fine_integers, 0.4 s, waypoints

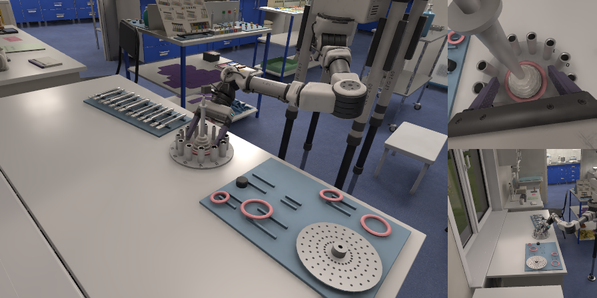R 766 -100 45, 69 15 -71, 20 -98 -1, 94. Base. Camera 1337 493 529, -64 -56 -53, -69 72 7
76624,-9965,4468,-28146,-2858,-11630,9386,0,0,0

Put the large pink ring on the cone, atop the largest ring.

77022,-9126,12644,-27839,-3532,-11725,9336,-6,-7,-1
